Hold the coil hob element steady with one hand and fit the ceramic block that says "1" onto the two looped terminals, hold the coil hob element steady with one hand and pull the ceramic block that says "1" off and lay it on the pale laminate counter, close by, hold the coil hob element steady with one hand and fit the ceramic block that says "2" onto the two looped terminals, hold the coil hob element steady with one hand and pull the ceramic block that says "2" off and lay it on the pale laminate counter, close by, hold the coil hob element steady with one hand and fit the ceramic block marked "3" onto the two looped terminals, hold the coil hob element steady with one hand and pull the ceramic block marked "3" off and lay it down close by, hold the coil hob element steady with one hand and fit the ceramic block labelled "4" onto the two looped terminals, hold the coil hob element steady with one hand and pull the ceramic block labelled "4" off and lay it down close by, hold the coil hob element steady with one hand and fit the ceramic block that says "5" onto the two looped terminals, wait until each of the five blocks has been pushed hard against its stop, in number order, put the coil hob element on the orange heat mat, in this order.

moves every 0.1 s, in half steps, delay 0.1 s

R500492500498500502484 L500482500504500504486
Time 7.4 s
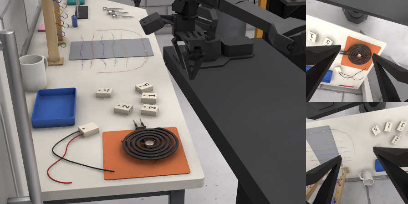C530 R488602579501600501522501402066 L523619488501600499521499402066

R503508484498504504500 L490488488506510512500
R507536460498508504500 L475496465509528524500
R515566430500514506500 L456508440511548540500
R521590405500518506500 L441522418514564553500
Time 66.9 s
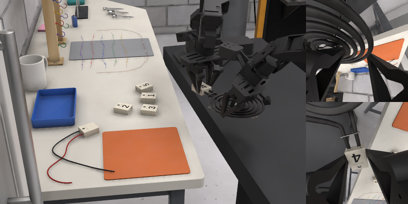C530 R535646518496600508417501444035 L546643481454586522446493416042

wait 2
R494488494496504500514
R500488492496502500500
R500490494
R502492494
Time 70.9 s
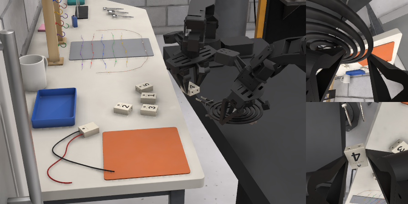C530 R528650526501599515416508446035 L545645475455588515450489414042

R407484523490434506500
R381484528490422508500
R369486531488414508500
R365486531488410508500
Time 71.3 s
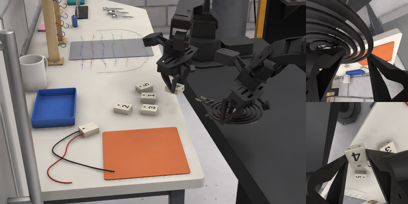C530 R512651531494599511450507414035 L545645475455588515450489414042

R365486531488410508500
R369488529490410508500
R381500528492418506500
R397516524492428506500
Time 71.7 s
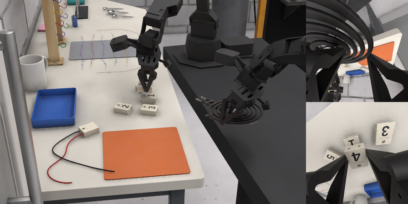C530 R494653535489599504495504400035 L545645475455588515450489414042

R427532517494454504500
R460546509498476502500
R484544501
R496534498
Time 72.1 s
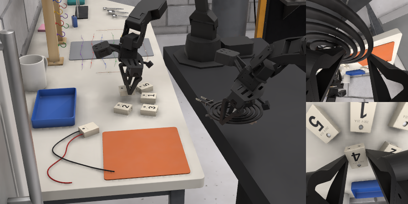C530 R482658539488599499521502402035 L545645475455588515450489414042

R498524498498500502500
R498516498
R498510496
hold
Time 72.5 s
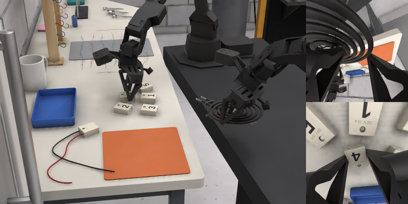C530 R482663539488599499521502402035 L545645475455588515450489414042

hold
hold
R496484494496500502500
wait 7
R496484494496500502516
hold
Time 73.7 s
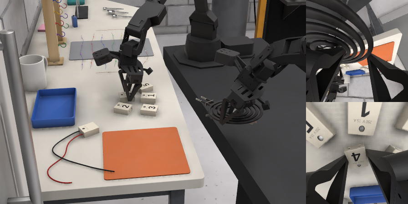C530 R482663538487599499522501402035 L545645475455588515450489414042

hold
hold
R496478494
R498448494496498504500
R508422500494492504500
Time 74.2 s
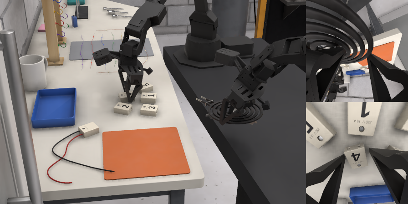C530 R482663538488599499522501402051 L545645475455588515450489414042

R529418529492476504500
R552430558490460502500
R567456578494452500500
R563472576494456498500
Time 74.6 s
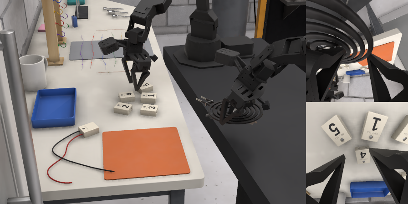C530 R488655545489599496537501407051 L545645475455588515450489414042

R546478556494468500500
R529480537494480500500
R513482516
R506484506
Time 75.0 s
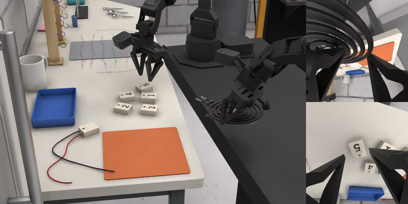C530 R496654554492600494554499416051 L545645475455588515450489414042

R500484500
R498484498496500504500
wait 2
R498508492498496500500
R498532490498494498500
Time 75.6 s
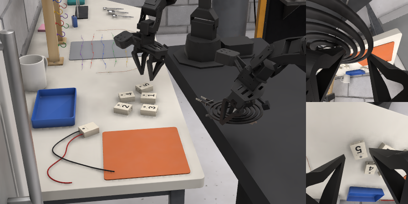C530 R496654555492600494554499416051 L545645475455588515450489414042

R498544488500494496500
R498542492
R496532496
R494524498
